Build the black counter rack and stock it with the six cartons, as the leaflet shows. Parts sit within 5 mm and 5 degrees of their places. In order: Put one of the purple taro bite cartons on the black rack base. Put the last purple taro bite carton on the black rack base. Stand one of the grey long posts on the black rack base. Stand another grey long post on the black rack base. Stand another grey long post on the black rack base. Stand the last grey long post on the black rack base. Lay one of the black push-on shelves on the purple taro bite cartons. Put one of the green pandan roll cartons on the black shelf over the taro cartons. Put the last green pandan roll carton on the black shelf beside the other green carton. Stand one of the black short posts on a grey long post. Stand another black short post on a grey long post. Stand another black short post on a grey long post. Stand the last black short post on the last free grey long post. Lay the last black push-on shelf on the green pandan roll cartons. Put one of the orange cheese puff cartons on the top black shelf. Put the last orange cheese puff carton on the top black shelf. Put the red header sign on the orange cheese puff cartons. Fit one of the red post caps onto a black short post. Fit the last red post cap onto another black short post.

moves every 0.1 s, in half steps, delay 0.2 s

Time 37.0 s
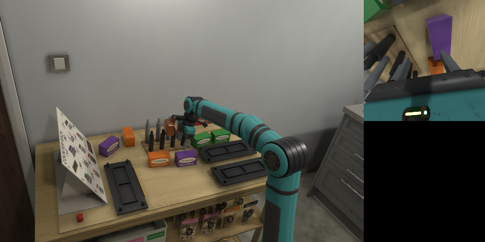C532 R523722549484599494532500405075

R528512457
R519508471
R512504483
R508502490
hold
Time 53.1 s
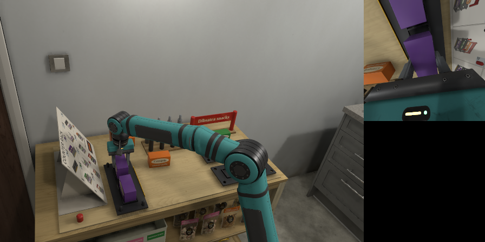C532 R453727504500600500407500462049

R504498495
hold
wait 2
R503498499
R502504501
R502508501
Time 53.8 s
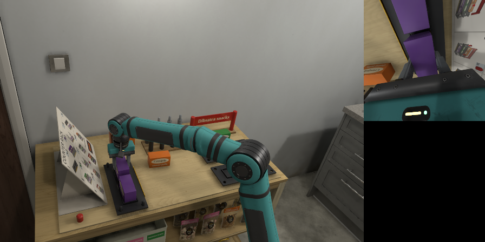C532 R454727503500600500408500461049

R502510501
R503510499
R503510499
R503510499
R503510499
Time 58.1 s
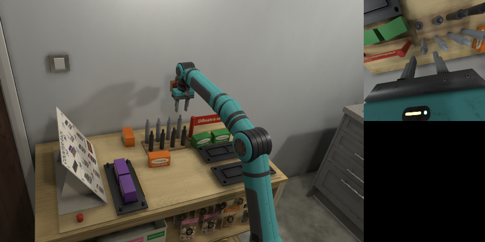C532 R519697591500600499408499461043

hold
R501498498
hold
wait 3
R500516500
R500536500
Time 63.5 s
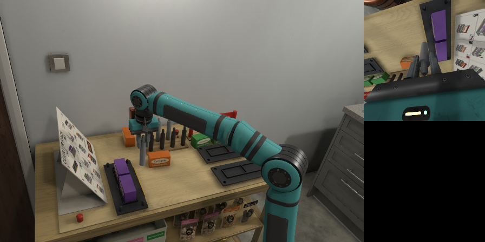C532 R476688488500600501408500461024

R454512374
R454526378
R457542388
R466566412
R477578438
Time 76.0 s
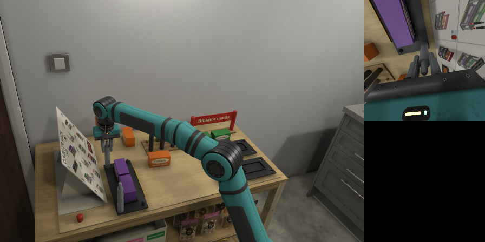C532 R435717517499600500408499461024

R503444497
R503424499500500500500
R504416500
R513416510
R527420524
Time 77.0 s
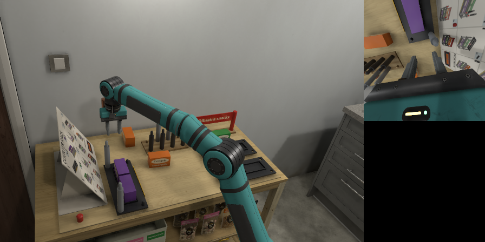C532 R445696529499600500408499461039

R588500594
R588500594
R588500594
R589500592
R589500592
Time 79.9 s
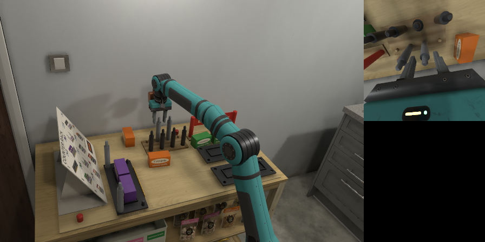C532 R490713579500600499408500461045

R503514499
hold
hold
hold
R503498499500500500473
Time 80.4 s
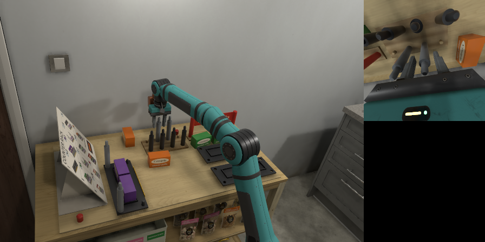C532 R490717579500600500408500461045

hold
hold
hold
R503492499
R503474499502500501493
R503448499
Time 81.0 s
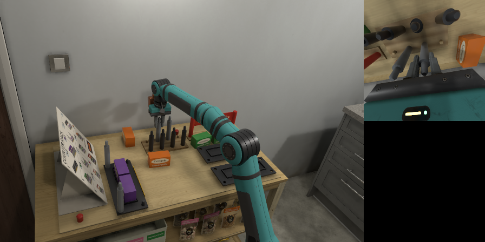C532 R490717579500600499408500461024

R503418497
R502396496500500500500
R502378496
R501370492
R501374472
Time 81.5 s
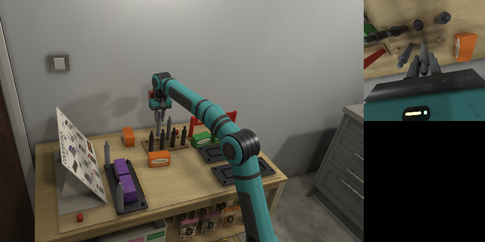C532 R490703579500600500408500461024

R501386446
R498420412
R498456388
R496492372
R496512368
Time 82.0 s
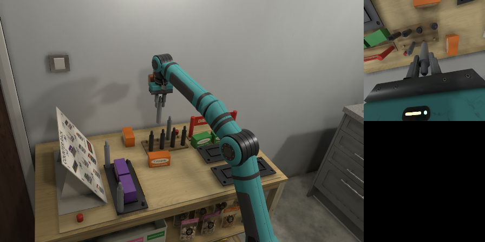C532 R490680569500600500408500461024

R497520366
R497522366
R496522368
R496522366
R496522368
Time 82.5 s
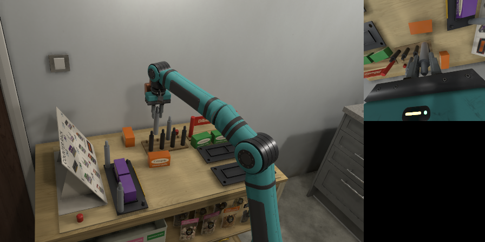C532 R488684541500600500408500461024

R497522366
R496522368
R496522368
R496522366
R496522366
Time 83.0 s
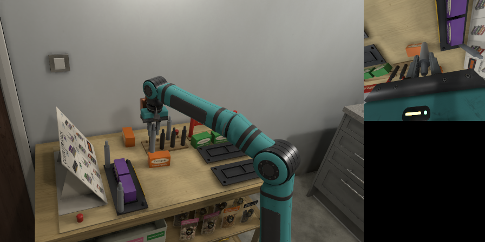C532 R487689512500600500408500461024

R497522366
R496522368
R496522368
R497526370
R497538386
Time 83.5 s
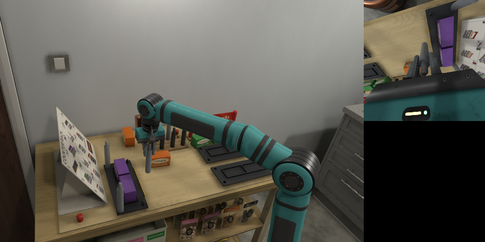C532 R485695484500600501408500461024

R497550410
R499554441
R501548468
R502534486
R502520494
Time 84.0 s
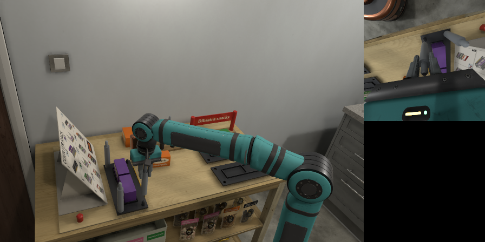C532 R484704464500600500408500461024

R503510499
R503502499
hold
hold
R503498499
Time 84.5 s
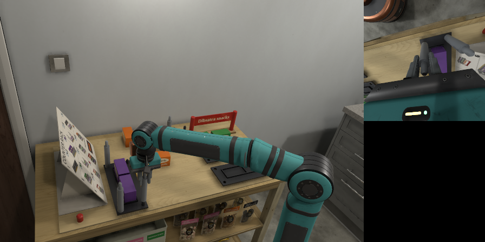C532 R484709462500600500408500461024

R503502499
R503506499
R502510501
R502512501
R503512499
R503512499
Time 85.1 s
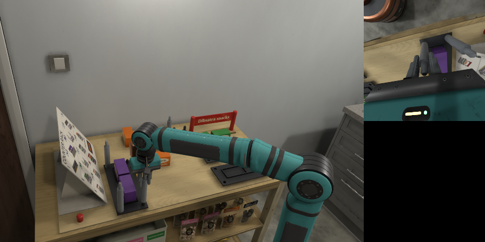C532 R484711463500600500408500461024

R503512499
R503512499
R503512499
R503510499
R503510499
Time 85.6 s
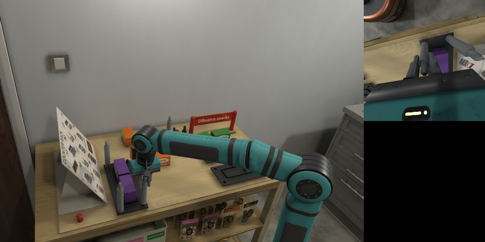C532 R484714463500600500408500461024

R503510499
R503512499
R503510499
hold
hold
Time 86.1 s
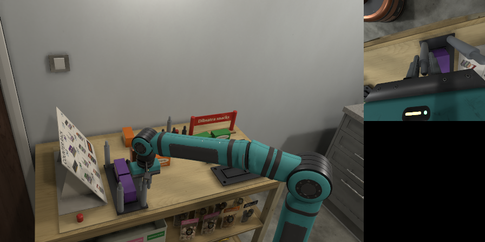C532 R484717463500600500408500461024

R503498499500500500515
R503490499
R503468499
R503444497
R503424497
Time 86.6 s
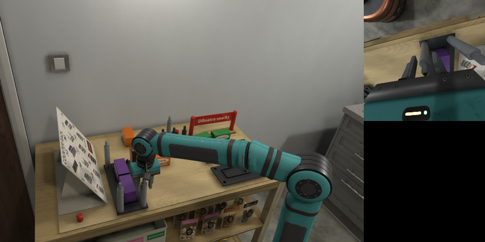C532 R484716463500600500408500461039

R502414501
R505414519
R509424545
R516450579
R520476606
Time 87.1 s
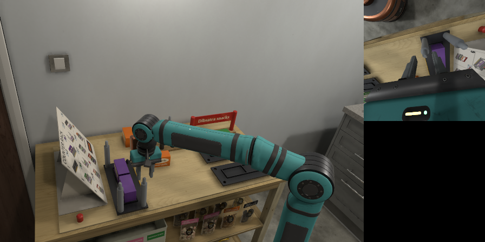C532 R485699466500600500408500461039

R523494625
R525500630
R525500630
R525500630502500501503
R524500632
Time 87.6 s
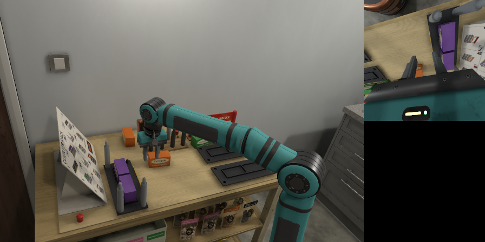C532 R489696491500600499408499461039

R524500632
R524500632
R525500630
R525500630
R525500630
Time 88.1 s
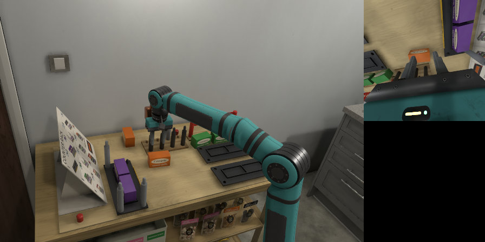C532 R494697520499600499408499461042

R524500632
R524500632
R525500630
R525500630
R525500630
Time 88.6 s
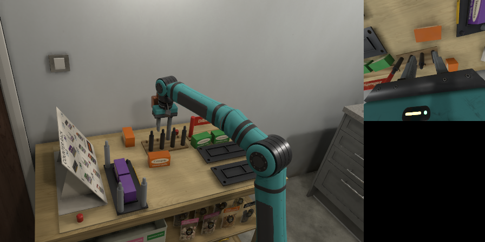C532 R498697549499600500408499461042

R526502628501500498503
R524502621
R522500607
R517498583
R512498559
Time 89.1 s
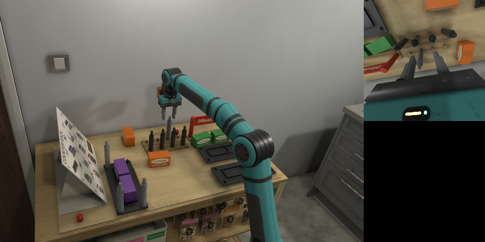C532 R503698574500600499408500461045

R508498536
R506498522
R506496511
hold
hold
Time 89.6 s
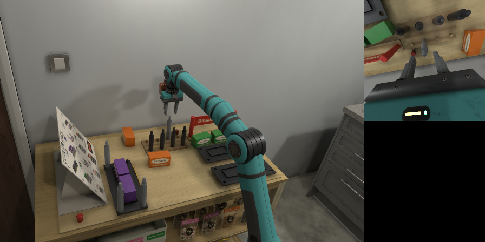C532 R504698585500600500408500461045

hold
R503516499
R503536499
R502552501
R501558498
R501558498
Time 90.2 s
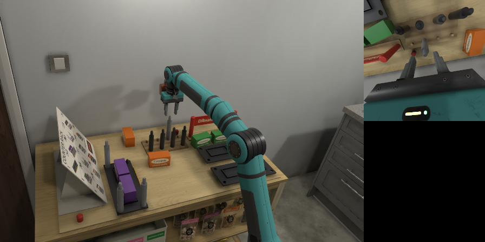C532 R505702585500600500408500461045

R503554497
R503544499
R503534499
R503522499
R503512499
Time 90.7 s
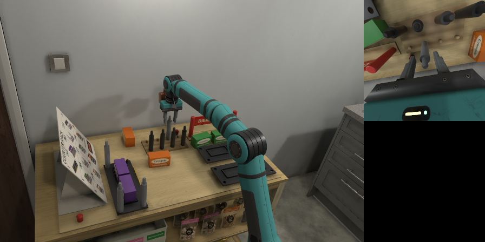C532 R505714585500600500408500461045

R503504499
hold
hold
hold
R503498499500500500473
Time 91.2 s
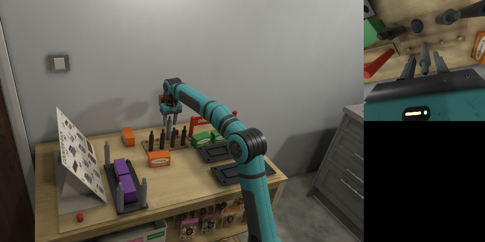C532 R505717585500600500408500461045

hold
hold
hold
R501484498
R501464498499500502493
R497438492
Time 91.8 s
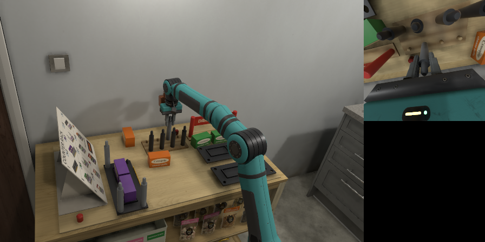C532 R505717585500600500408500461024

R490416483
R476404466
R462402447
R450404433
R443406425
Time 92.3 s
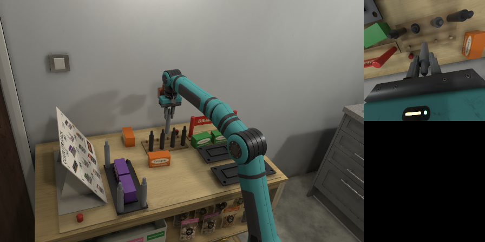C532 R502703582500600500408499461024

R441410425500500500500
R438416421
R434430415
R429450407
R424478402
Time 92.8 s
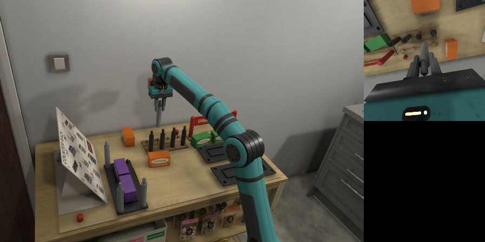C532 R489684566500600500408500461024

R423506400
R427534406
R433558413
R437574419
R439580419
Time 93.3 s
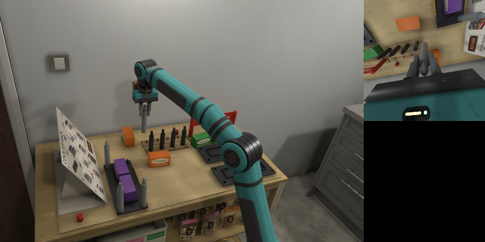C532 R471685544500600500408500461024

R444580424
R450576433
R463568449
R477554468
R490540483
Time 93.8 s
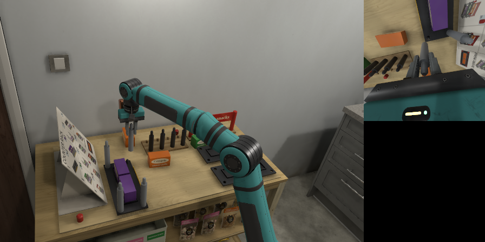C532 R458702529500600500408500461024

R497526492
R500514496
hold
R503500499
hold
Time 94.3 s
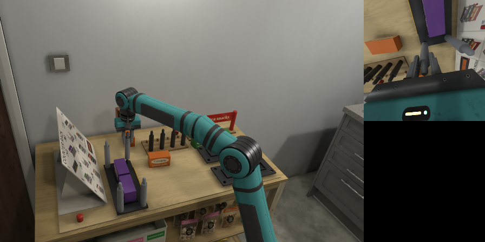C532 R457709527500600500408500461024

hold
R503496499
hold
R503500499
R503506499
R503510499502500501500
R503512499
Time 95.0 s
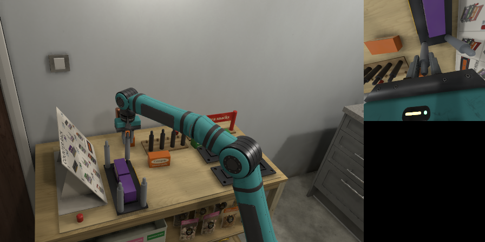C532 R457710527500600500408500461024

R501510498
R501510498
R503510499
R503512499
R503512499
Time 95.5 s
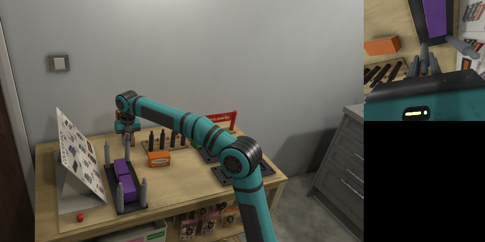C532 R457713527500600500408500461024

R503512499
R503510499
R503510499
R503510499
R503508499
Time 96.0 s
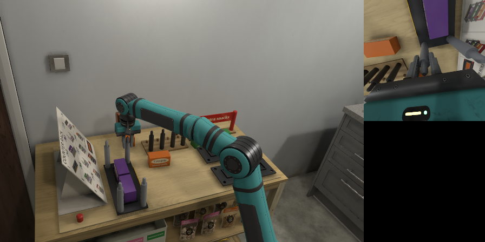C532 R457716527500600500408500461024

R503504499
hold
hold
R501498498501500498515
R503490499
R503468499500500500500
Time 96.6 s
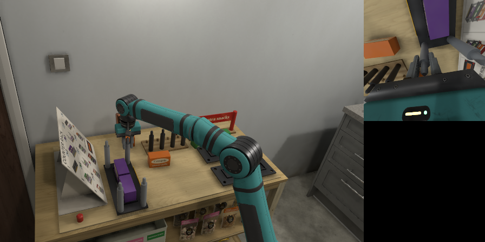C532 R457717527499600500408500461024

R503442499
R503422499
R505414498
R522416499500506500500
R548426499500514500505
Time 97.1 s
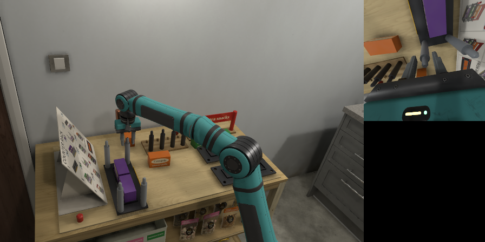C532 R457708527500600500408500461039

R584450501500526500500
R613476501500534500507
R631496501500538500500
R635502501500540500504
R635504501500540500500
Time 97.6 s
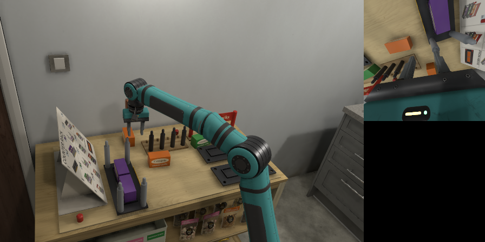C532 R471697527500600500403500475047

R635504501500540500503
R635504501500540498500
R636504501500542498504
R636504500500542498500
R635504502500540500503
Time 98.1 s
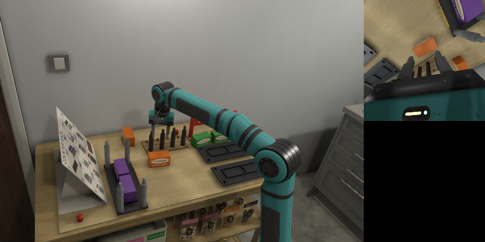C532 R500698528500600500400500506058

R636504501502540500500
R635504501502540500504
R635504501499540498500
R634502501499540498504
R636504503499540498500
